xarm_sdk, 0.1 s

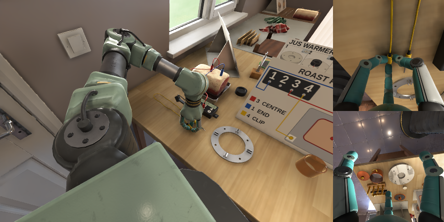R 334 -431 1123, 0 0 -100, 42 91 0, 142, tips 0 -82 147, 71 41 147, -71 41 147. L 374 333 878, 1 -7 -100, 83 56 -3, 13, tips 0 17 146, 8 -5 146, -15 -8 146. Base. Head 57 48. Camera 67 64 1425, 37 56 -74, 83 -55 0
right.set_servo_cartesian([334.2, -430.6, 1122.6, 179.9, -0.1, 155.0])
right.set_gripper_position(850)
right.move_thumb(0.0, -81.8, 146.7)
right.move_index(70.7, 40.8, 146.7)
right.move_middle(-70.7, 40.8, 146.7)
left.set_servo_cartesian([373.6, 332.6, 877.8, -178.4, 3.8, 124.3])
left.set_gripper_position(77)
left.move_thumb(0.0, 16.8, 146.3)
left.move_index(7.8, -5.2, 146.2)
left.move_middle(-14.9, -8.4, 145.9)
base.move(0.0, 0.0, 0.0)
head.move(56.6, 48.0)

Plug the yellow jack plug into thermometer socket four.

right.set_servo_cartesian([334.5, -430.2, 1122.7, 180.0, -0.1, 155.0])
left.set_servo_cartesian([373.5, 334.0, 876.9, -178.4, 3.4, 124.3])
left.set_gripper_position(0)
left.move_thumb(0.0, 1.8, 139.3)
left.move_index(-9.2, 6.8, 134.2)
left.move_middle(3.1, 1.6, 135.9)
